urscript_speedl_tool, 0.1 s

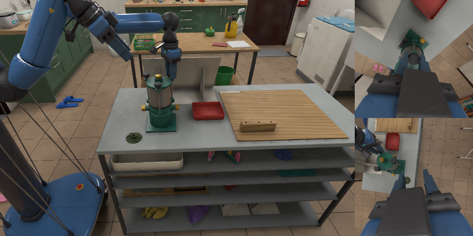R -161 232 656, 54 82 17, 30 0 -95, 49. L -32 425 912, 0 100 0, 48 0 -88, 30. Base. Camera 682, -1 59 80, 100 1 0

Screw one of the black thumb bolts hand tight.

speedl(in_tool([0.000, 0.000, 0.000, 0.00, 0.00, 0.00]), a=5) # right
rq_move(123) # right
speedl(in_tool([0.000, 0.000, 0.000, -0.04, 0.00, 2.12]), a=5) # left
rq_move(255) # left
set_base([0.000, 0.000, 0.00])
